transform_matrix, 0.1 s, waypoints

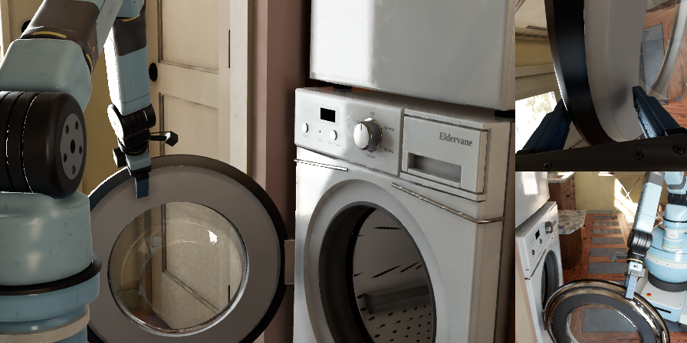R 1025 -30 756, 63 6 -78, -70 -39 -59, 79. Camera -813 -269 1179, 98 -3 -21, -3 -100 1
matrix: 0.339 -0.701 0.627 1.025 -0.918 -0.393 0.057 -0.030 0.207 -0.595 -0.777 0.756; gripper: 0.079

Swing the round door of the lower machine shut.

matrix: 0.331 -0.702 0.631 1.033 -0.921 -0.386 0.054 -0.028 0.206 -0.599 -0.774 0.756
